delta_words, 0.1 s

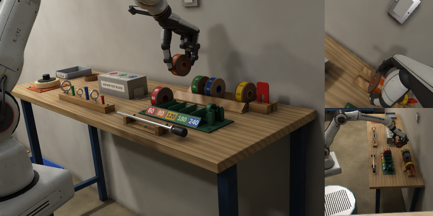R 42 263 1378, 1 100 1, 74 -2 67, 72, tips 21 20 177, 34 113 178, 9 113 178, -14 59 80, -31 59 73. Base. Camera 417, -3 30 95, 100 9 0

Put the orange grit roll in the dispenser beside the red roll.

R left 19 down 1 near 54 tipnear 1 tipleft 1 close 15t502530495i499485498m499485497r500501499l500500499 B500500500
